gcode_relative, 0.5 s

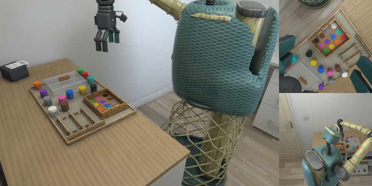R 449 298 309, 0 0 -100, 0 100 0, 112. Base. Camera 47 1107 623, 25 -81 -53, -95 -31 2

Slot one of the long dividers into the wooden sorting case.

G91 G1 X-0.3 Y0.1 Z0.1
M100 (base) -0.4 0.0 15.8
